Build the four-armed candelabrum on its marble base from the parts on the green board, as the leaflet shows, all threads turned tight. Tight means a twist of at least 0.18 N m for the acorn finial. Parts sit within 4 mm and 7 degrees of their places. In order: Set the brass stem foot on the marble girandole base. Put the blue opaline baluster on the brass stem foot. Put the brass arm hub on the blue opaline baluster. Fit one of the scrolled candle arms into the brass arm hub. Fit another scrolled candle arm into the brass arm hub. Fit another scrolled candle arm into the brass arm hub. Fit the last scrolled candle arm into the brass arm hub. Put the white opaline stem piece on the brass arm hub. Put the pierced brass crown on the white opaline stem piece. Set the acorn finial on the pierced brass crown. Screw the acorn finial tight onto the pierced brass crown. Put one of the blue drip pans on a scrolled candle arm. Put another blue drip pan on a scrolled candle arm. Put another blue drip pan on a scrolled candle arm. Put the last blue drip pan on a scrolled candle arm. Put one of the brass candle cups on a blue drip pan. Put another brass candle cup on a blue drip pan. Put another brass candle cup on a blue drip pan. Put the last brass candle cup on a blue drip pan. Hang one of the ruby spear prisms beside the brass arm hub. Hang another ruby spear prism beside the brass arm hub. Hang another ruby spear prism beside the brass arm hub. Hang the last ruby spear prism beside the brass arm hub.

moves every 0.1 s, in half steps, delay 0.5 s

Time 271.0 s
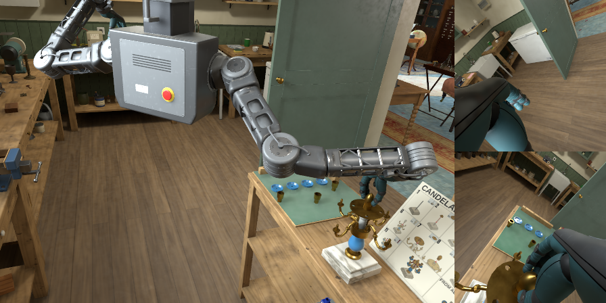C527 R620645465500600501478499597024t515528624i523567625m507567625r490541566e544607454 L375573667499600500457500410096t515512623i521394624m504394625r487393622e326590597

R498500501500606500500m499488496r500500497
R500500500500606500500r500500497
R500500500499606498500e442540533
R500500500499606498500m500489496r500500497
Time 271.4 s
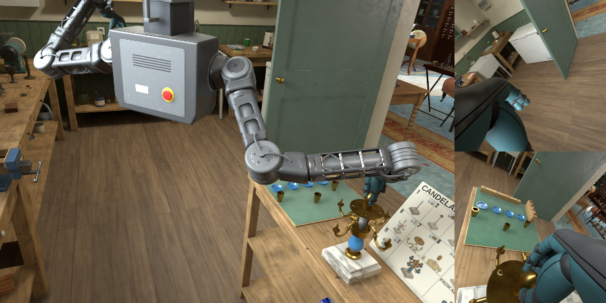C527 R620645465499600500531501595021t515531623i524566625m507567625r490541565e533613454 L375573667499600500457500410096t515512623i521394624m504394625r487393622e326590598

R500500500500606500500
R500500500500606500500
R502500499500606500500r500501498
R502500499500606500500
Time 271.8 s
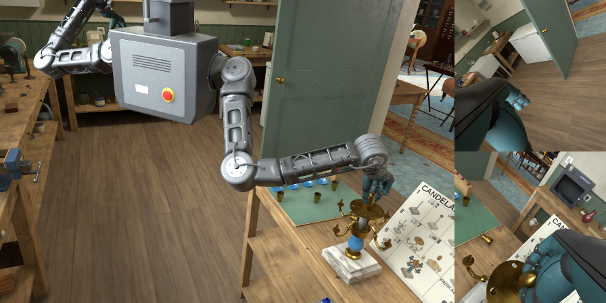C527 R620646465499600500588501548019t515531624i524565625m505565625r490541561e518624459 L375573667499600500457500410096t515512623i521394624m504394625r487393622e326590598

R501500497500606500500
R501500497498604501500t502522492i498488497r500501499
R501500497498588501500
R500500496498566501500
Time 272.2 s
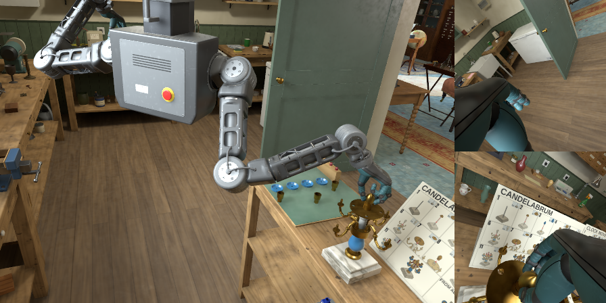C527 R620646465499600501597501475019t516531624i524565625m506565625r490541558e513632467 L375573667499600500457500410096t515512623i521394624m504394625r487393622e326590597

R500500496498538501500
hold
R499500496
hold
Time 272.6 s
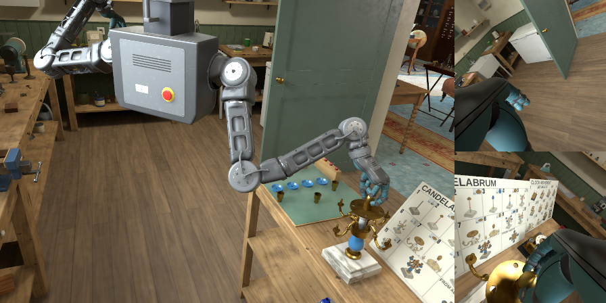C527 R620646466500600501554501416019t515531624i524565625m506565625r490542556e524638476 L375573667499600500457500410096t515512623i521394624m504394625r487393622e326590598

R499500498500500500500
hold
hold
hold
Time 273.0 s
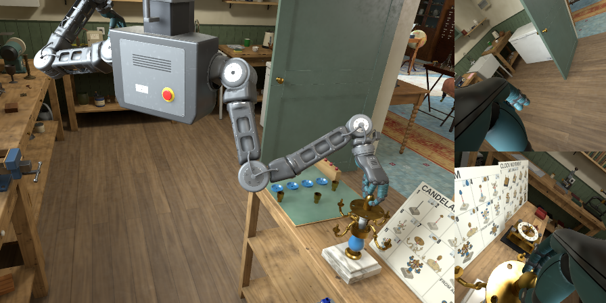C527 R620646466500600500533500406019t515530624i524565625m506565625r490542556e531640480 L375573667499600500457500410096t515512623i521394624m504394625r487393622e326590598

R500500500500500500500
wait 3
R499500498t503521492m500490496r500501499
R499500496501494502500t501511497i499495498m500495498
R499498496501488502500t500499500i500501500m500501500r500499500
R499498496500474500500t500498500i500503500m500503500r500499501
R499500496500456500500t499497500i500504500m500504500
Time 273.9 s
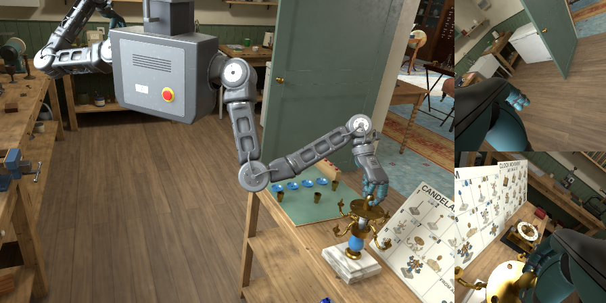C527 R620646466501600501532500405019t515531624i524565625m506565625r490542556e531640480 L375573667499600500457500410096t515512623i521394624m504394625r487393622e326590598

R499502498500428500500
R499500498500406500500i500501500m500501500e433480460
R497500499500396500500
R497498499499394498500t500499500r500499502
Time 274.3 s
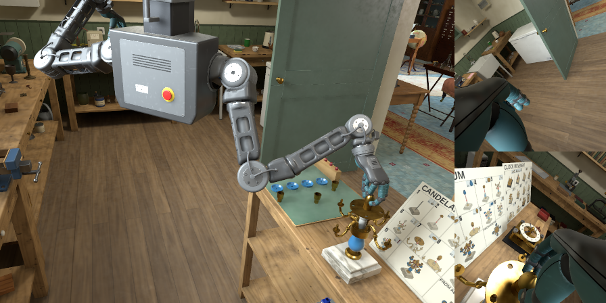C527 R620646466500600501538501408022t515528624i524566625m506566625r490542556e531640480 L375573667499600500457500410096t515512623i521394624m504394625r487393622e326590597

R500500500501394497500r500499505
R500500500502394499500t501498500r500499505
R501498497502394499500r500499505
R501498497502392499500e526460462
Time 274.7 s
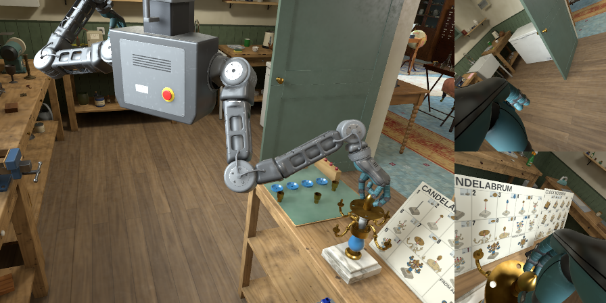C527 R620646465499600500580501440028t514526624i524569625m506569625r490542556e521638474 L375573667499600500457500410096t515512623i521394624m504394625r487393622e326590598

R501498497502392499500
R502498499502394499500
R502498499502394499500m501500500
R500500500502394499500
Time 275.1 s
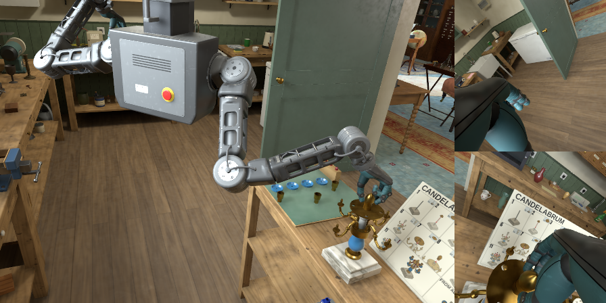C527 R619646465499600500599501511029t515525624i524569625m506569625r490541561e513630465 L375573667499600500457500410096t515512623i521394624m504394625r487393622e326590598

R502500499502394499500
R502500499500398500500
R502500499500414500500
R500500500500434500500
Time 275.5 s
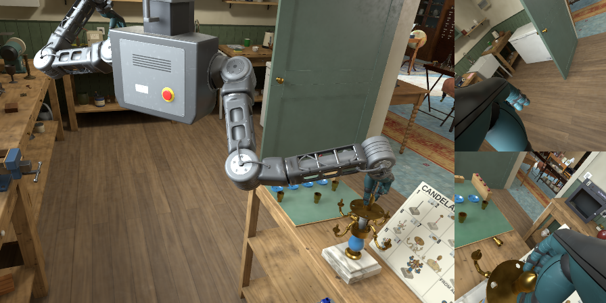C527 R620645465499600500564501577030t515524624i524569625m506569625r490540564e521621457 L375573666499600500457500410096t515512623i521394624m504394625r487393622e326590598

R500500500500464500500
R500500500498488501500
Rr500500501
Rr500500502
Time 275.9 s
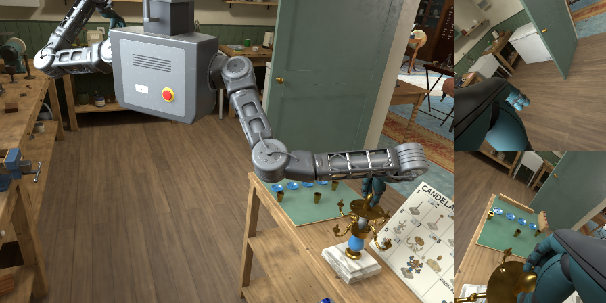C527 R620645465500600501495499600030t515524624i524569625m507569625r490540564e538611455 L375573666499600500457500410096t515512623i521394624m504394625r487393622e326590598

Rt500504500i500496500m500496500r500500502
R502500499500504500500
R500500500500510500500i500496500m500501500
R499500498500524500500t500503500i500501500
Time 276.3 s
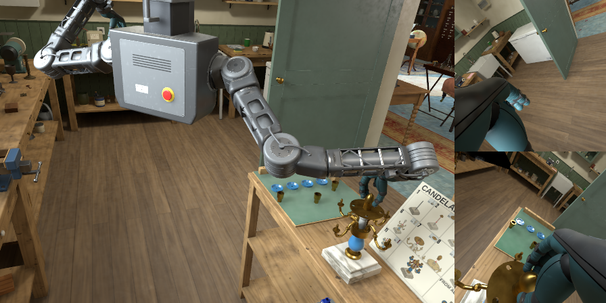C527 R620645465499600501473499596030t515524624i524569625m507569625r490540564e545607455 L375573667499600500457500410096t515512623i521394624m504394625r487393622e326590598

R499500498500544500500t500503500i500501500
R500500500500570500500t500503500
R500500500500592500500t500503500
R498500501500602500500i499497499m500498499
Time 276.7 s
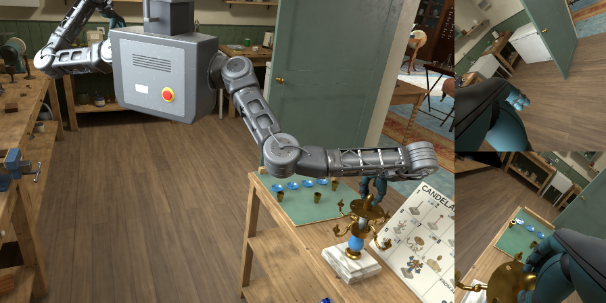C527 R620645465499600501475499597024t515528624i524566625m507567625r490540566e545607455 L375573667499600500457500410096t515512623i521394624m504394625r487393622e326590597

R499500503500606500500t501512496i499492498m499494498r500500498
R499500503499606498500t503521493i498488497m499490497r500500497
R500500500499606498500t503523491i498487496m499489496
R501500502502606499500t504523491i498487496m500490497r500500497
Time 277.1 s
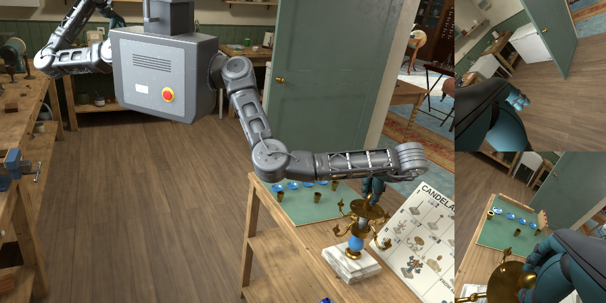C527 R620645465499600500513500599024t515530624i524567625m507570625r490540566e538612455 L375573667499600500457500410096t515512623i521394624m504394625r487393622e326590597

R501500502502606499500t504520493i498488497m500492498r500500497
R503500501500604500500t505522492m500491497e480538536
R502500499500606500500t506520493i497490497m500492497r500500497
R501500497500606500500t508517495i497492498m500493498
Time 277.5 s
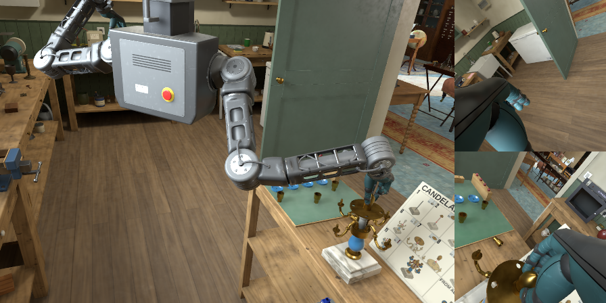C527 R619646465499600500577501563020t514532624i524566625m506567624r490540563e521621457 L375573667499600500457500410096t515512623i521394624m504394625r487393622e326590597

R503500497498608501500t509520493i497491497m499492497r500501497
R502500495499608503500t510522492i497489497m499490497
R501500497498602501500t511524491i497487496m499490496
R503500501498572501500t512524491m500495498r500501499
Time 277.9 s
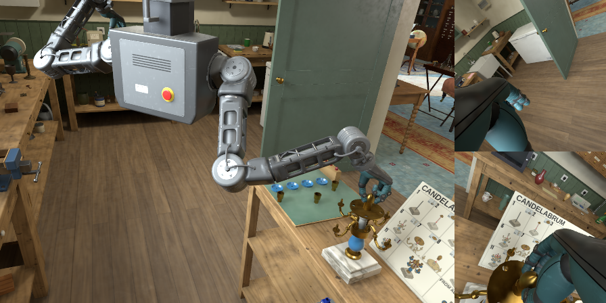C527 R619646465499600501600501494019t511532623i525564625m506567624r490540560e512628463 L375573667499600500457500410096t515512623i521394624m504394625r487393622e326590597

R505498502500542500500i498486495m500499500
R505498502500524500500
R507498502500520500500t516522492i497485495r499501499
R502498499500500500500
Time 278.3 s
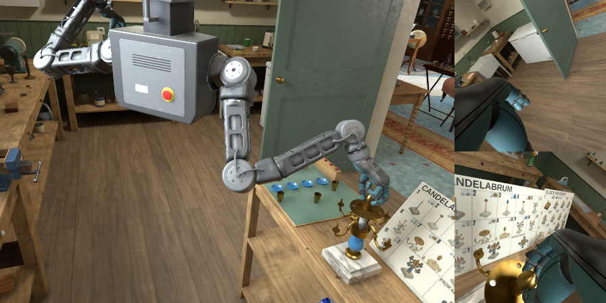C527 R619646465500600501568501427017t510532623i524566625m506563623r490541557e519636472 L375573667499600500457499410096t515512623i521394624m504394625r487393622e326590597

Rt518522491m500498499
hold
Rt516521491i498485495m500496498
R508500503
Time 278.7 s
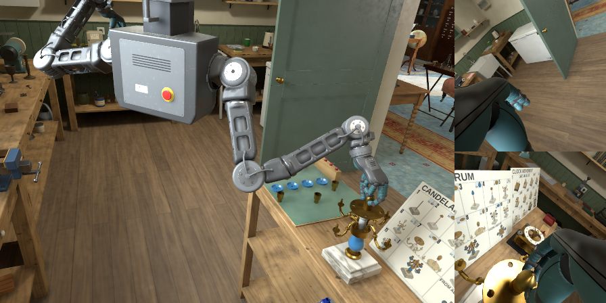C527 R619646465500600501543500410014t508534623i524566625m506561623r490542556e527638477 L374573667499600500457499410096t515512623i521394624m504394625r487393622e326590598

hold
Rt511519493
R510498505500496500500t506509497i499493498
R514498508501492502500t500499500i499500500m500501500
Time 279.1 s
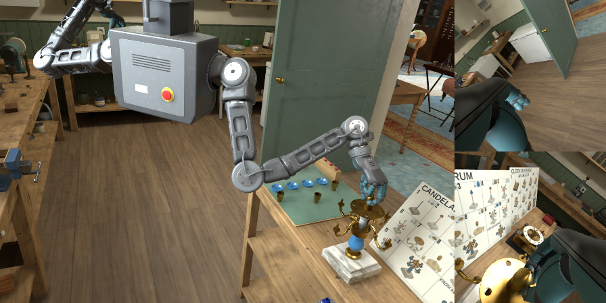C527 R618646465500600501544500410013t513535623i523566625m506560622r489543555e526639477 L374573667499600500457500410096t515512623i521394624m504394625r487393622e326590597

R514496508501480502500t500498500i500502500m500503500
R511498506501464502500t502496500i500504500m500505501
R506498504500440500500m500505501
R504500505502418499500i500502500e446480465
R503500503502406499500i500499500
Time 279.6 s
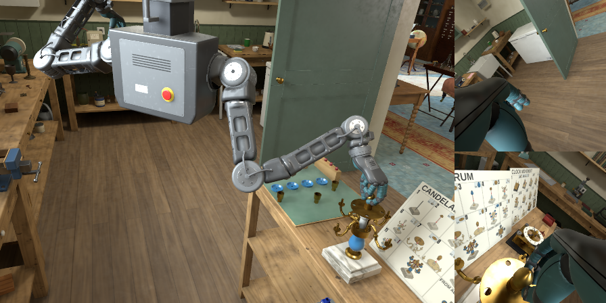C527 R619646465500600500545500411013t512534623i523567625m506557621r489543555e527638477 L374573666499600500457499410096t515512623i521394624m504394625r487393622e326590597

R500500500502402499500
R500500500502402499500m501497499
R499500498502404499500t499503499m501497498
R499500498502404499500m500496498
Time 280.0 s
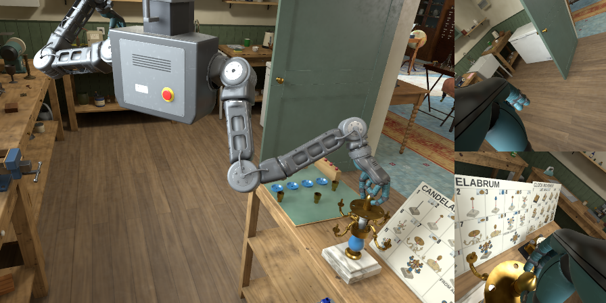C527 R620645465500600500570500429025t512528623i523571625m505564623r489543555e523637474 L375573666499600500457500410096t515512623i521394624m504394625r487393622e326590597

R500500500502404499500t499504499m500496498
R500498500502412499500
R500498500502428499500t499504499m500496498
R501500502502452499500
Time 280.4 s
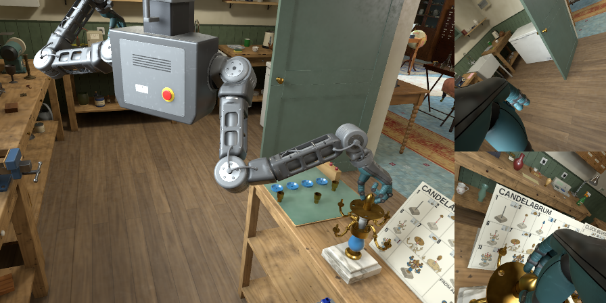C527 R620645466499600500599501490025t514527623i523569625m506565623r489543555e514631466 L375573666499600500457500410096t515512623i521394624m504394625r487393622e326590597

R499500503500478500500t499505499
R499500503500494500500m500496499
hold
Rt501503500i501499500m501501502r500499502
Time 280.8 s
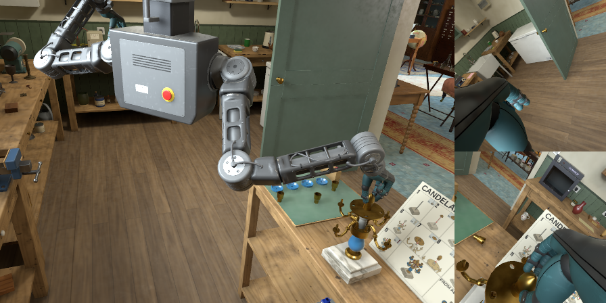C527 R620645465499600500586501552024t514528623i523569625m506564622r489543555e516623458 L375573666499600500457500410096t515512623i521394624m504394625r487393622e326590598

R500500500500502500500t502498501i501495500m501506503r501497511
R500502500500504500500t502497501m501506503
R500502500500508500500i500494500
R500500500500510500500i500494500m500502501
R500500500500516500500t501501500i500499499
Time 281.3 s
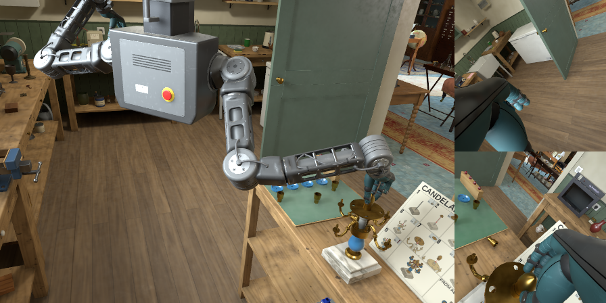C527 R620645465499600501577500564024t513528623i523569625m506563622r489543555e519621457 L375573666499600500457500410096t515512623i521394624m504394625r487393622e326590598

R500500500500524500500t501511498i499495498m499495499r500500498
R498500501500528500500t502516496i498493497m499492497r500500497
R500500500500528500500r500500497
R502498499500528500500t502513497i498491498m500496499r500500497
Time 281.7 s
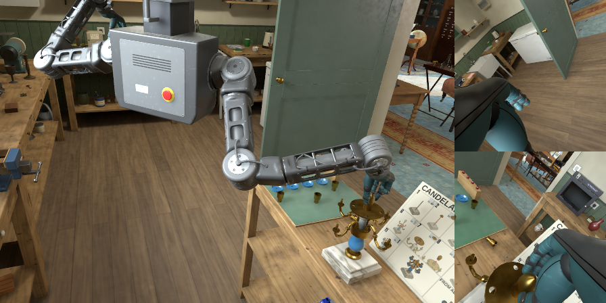C527 R620645465499600501578500562027t515525624i524565626m507569625r490540566e519621457 L375573667499600500457500410096t515512623i521394624m504394625r487393622e326590597

R502498499500528500500t503516496i498489497m500495499r500500497
R502498499499530498500t504520494i498488496m500493498r500500497
R502498499497530499500t505523492i498487495m500492497r500500497
R502498499498528501500t506526491i498486495m500491497r500501497
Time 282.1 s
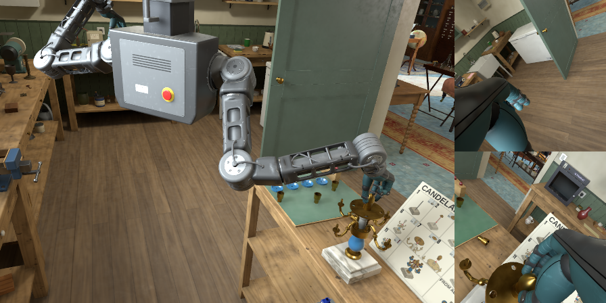C527 R620645465499600501587500549022t514528624i524563625m506566624r490540564e516623458 L375573667499600500457500410096t515512623i521394624m504394625r487393622e326590598

R502498499500528500500t508529489i497485495m500489496
R502498499500530500500t510530488i497484494m499488495r500501498
R501498497500530500500t511530488r500501498
R501498497500524500500
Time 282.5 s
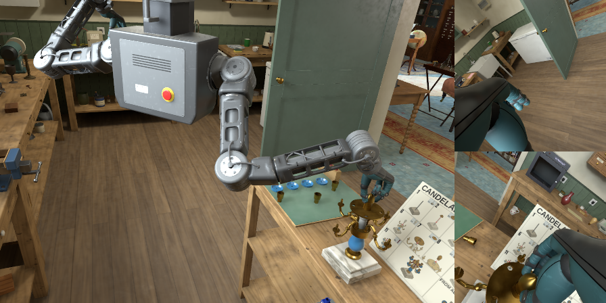C527 R620645465500600501595500531020t512529624i524562625m506564624r490540561e514625460 L375573667499600500457500410096t515512623i521394624m504394625r487393622e326590598

R501498497500516500500
R501498497498512501500t514530488r499501499
R502500499500498500500
Rt516530488
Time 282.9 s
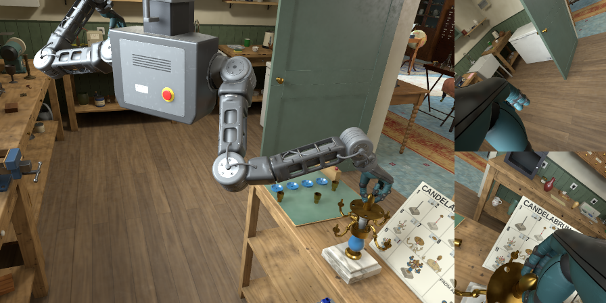C527 R620645466500600501599500511018t509530623i525561625m506565624r490541558e512626461 L375573667499600500457500410096t515512623i521394624m504394625r487393622e326590597

hold
Rt516530487i495485494
hold
Rt512521493i497490496m500492496
